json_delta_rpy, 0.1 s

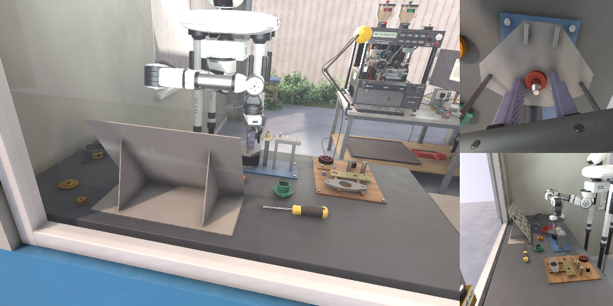R 556 201 94, 0 0 -100, -94 -33 -1, 32. Base. Camera 1536 324 517, -89 -18 -43, -22 97 4

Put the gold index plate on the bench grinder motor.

{"arm": {"position": {"x": 0.0, "y": 1.0, "z": 11.0}, "grip": 0.36}}
